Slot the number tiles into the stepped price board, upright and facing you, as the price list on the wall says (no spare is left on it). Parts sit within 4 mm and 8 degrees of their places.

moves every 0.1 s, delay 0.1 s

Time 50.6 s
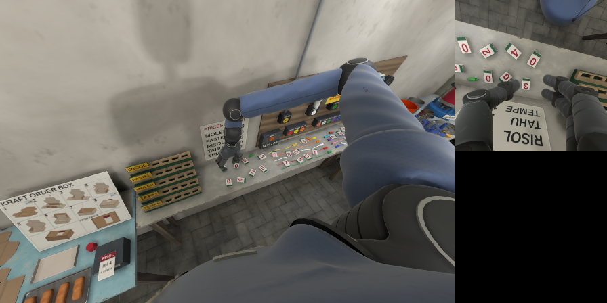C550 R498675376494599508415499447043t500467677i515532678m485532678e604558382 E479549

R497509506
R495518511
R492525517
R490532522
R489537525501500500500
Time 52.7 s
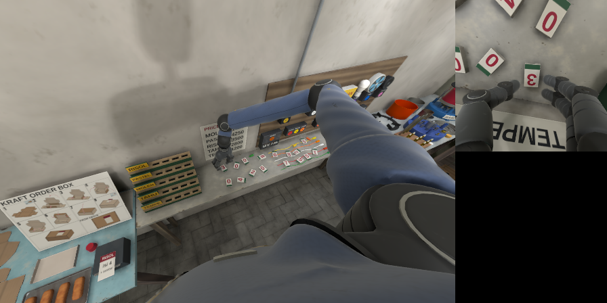C550 R489710401495600509415500448043t500467677i515532678m485532678e589577385 E479549

R499509499
R499508499
R500508499t500502499i500498500m500498500
R500507499t500505499i500497500m500497500
R500506499t500502500i500498500m500498500
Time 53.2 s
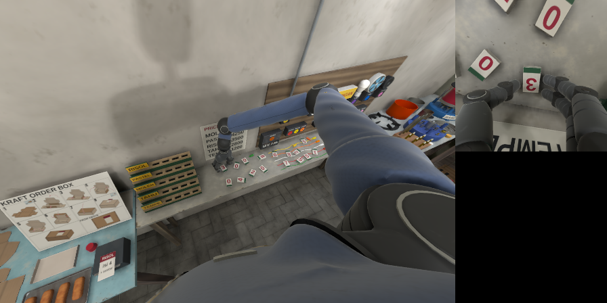C550 R489716400495600508414500448041t500468677i515531678m485531678e588580385 E479549

R499503499t500505499i500497499m500497499
Rt500499500i500500501m500499500
Rt500504500i500494501m500496500
Ri500491502
Ri500492501m500496500
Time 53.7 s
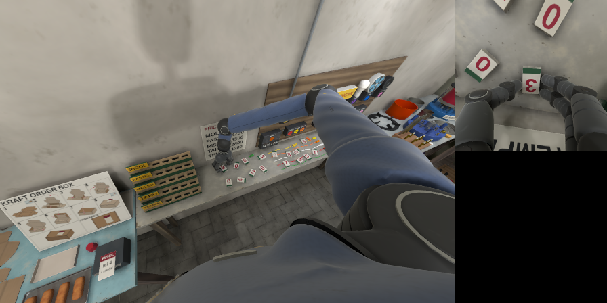C550 R488717401495600508414499448033t500472676i515528677m485528678e588581385 E479549

Rt500501500i500496500m500496500
Rt500499500i500501500m500496500
Rt500503499i500497499m500499500
Rt500510497i500492498m500495498
Rt500515495i500487497m500491497
Rt500515495i500486497m500489497
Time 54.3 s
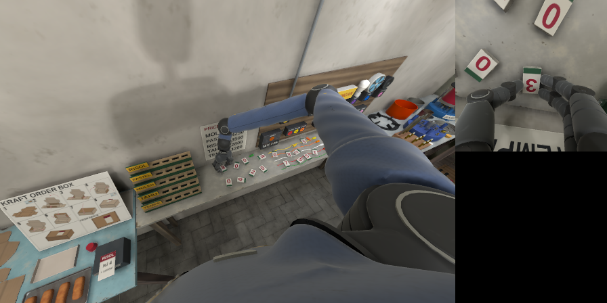C550 R488716401494600508414499448028t500475676i515526677m485525678e588581385 E479549

Rm500489497
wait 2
R501499499
R501496499
R499490497500499500500
R495483494499499501500
R489475487498497503500e504488501
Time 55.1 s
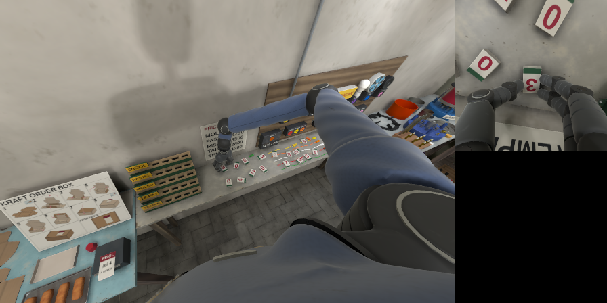C550 R489715400495600508415499448023t500477675i515524678m485522677e589580384 E479549

R482470480497495506500t500511497i500489497m500490497e507487500
R474465473495492510500
R469465466494490512500m500488496
R468464464495490515500t500511497i500487496m500487496
R467465462497489517500e524500491
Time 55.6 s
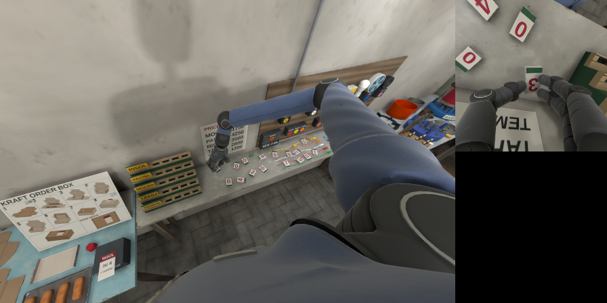C550 R478700389481598500422485439020t500480675i515522678m485522678e593575384 E479549

R468466460499489519500e529504488
R467468459500489522500t500511496i500489496m500489496e532509485
R468470458503489525500t500509497i500490497m500490497
R468470458506490527500t500508498i500491497m500491497
R468472458509492529500t500507498i500492497m500492497
